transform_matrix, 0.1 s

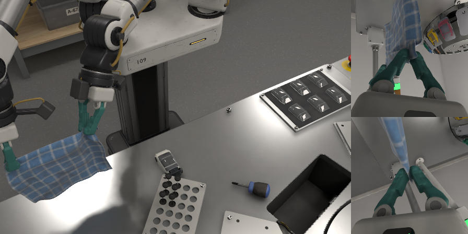R 452 -517 227, 29 -12 -95, 96 8 28, 2. L 442 -362 229, 41 -48 -77, 90 35 26, 2. Camera 944 -434 788, -58 33 -74, 49 87 0
right matrix: -0.040 0.957 0.287 0.452 0.990 0.076 -0.116 -0.517 -0.133 0.280 -0.951 0.227; gripper: 0.002
left matrix: -0.148 0.899 0.413 0.442 0.804 0.352 -0.479 -0.362 -0.576 0.261 -0.775 0.229; gripper: 0.002

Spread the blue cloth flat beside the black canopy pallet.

right matrix: -0.039 0.957 0.287 0.452 0.990 0.076 -0.116 -0.517 -0.133 0.280 -0.951 0.227; gripper: 0.000
left matrix: -0.148 0.899 0.413 0.442 0.804 0.353 -0.479 -0.362 -0.576 0.261 -0.775 0.229; gripper: 0.005
